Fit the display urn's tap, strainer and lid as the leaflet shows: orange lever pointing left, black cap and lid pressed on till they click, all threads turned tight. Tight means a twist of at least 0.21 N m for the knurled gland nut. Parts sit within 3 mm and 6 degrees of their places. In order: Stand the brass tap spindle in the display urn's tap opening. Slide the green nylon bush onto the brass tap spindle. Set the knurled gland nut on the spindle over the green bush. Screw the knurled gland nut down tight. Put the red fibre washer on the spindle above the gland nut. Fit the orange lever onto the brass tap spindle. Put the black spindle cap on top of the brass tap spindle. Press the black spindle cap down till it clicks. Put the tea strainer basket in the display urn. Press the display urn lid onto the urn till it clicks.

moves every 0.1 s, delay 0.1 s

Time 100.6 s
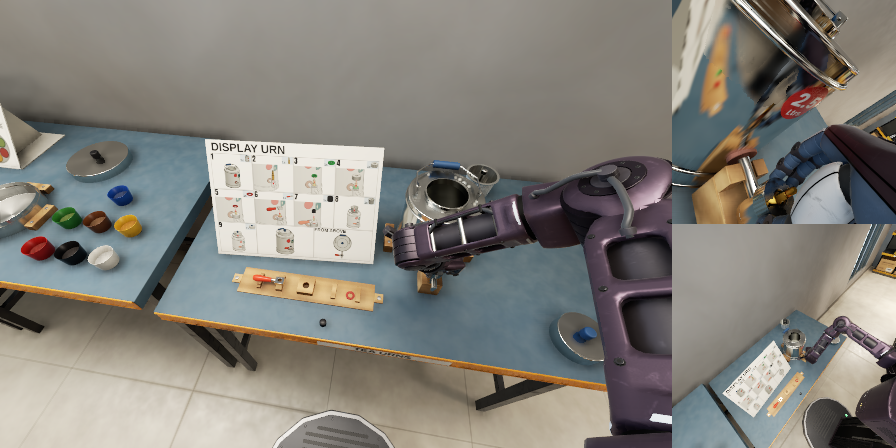C551 R557644332510599500589491545025t513518604i520556606m505555605r491536547l482535543e573555299

R498499500501466498500t500496500i500504500m500504500e511488495
R499500498501453498500t500495500i500508500m500508500r500500501l500500501e530496483
R499500497502446498500r501497503l500499503e552509466
R500500497503442499500t500501500i500503500r500498505l501497504e561515453
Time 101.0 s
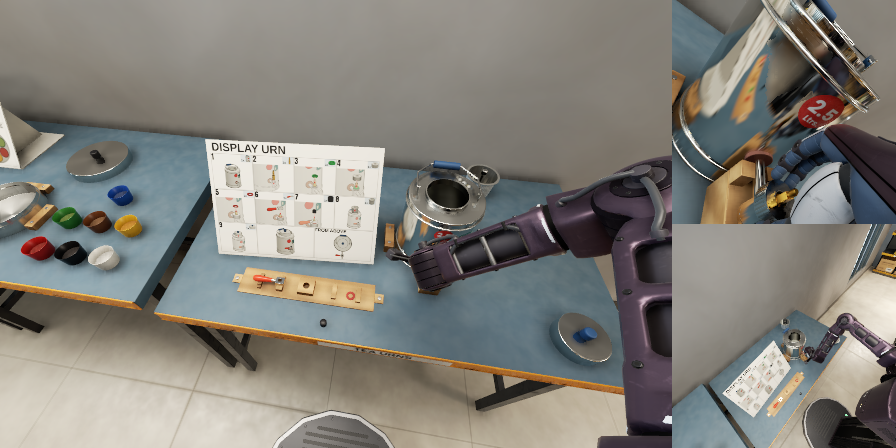C551 R557644332511599506555489583037t513513605i520562606m505562606r491535547l482535543e579553296

R501499498503441499500m501501500r500499503l500499503
R500499499501440500500r500500502
R498499500498439499500r500501503l500500501
R499499500497440499500r500501503l500500501
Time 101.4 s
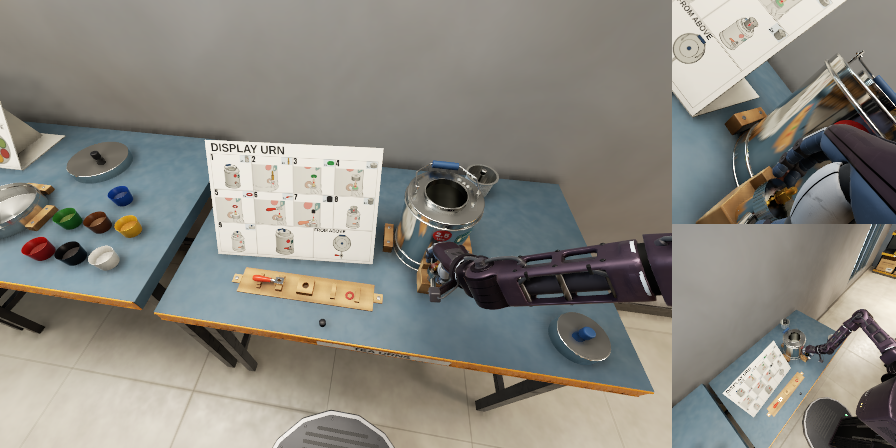C551 R556644333502599515476486596037t513514605i520564606m505564606r492534552l481534547e597555280

R500499500497440498500r500501503l501500501
R502500499497441498500r500500502l501500501
R502500500498442498500l500500501
R501500500499448499500l500500501
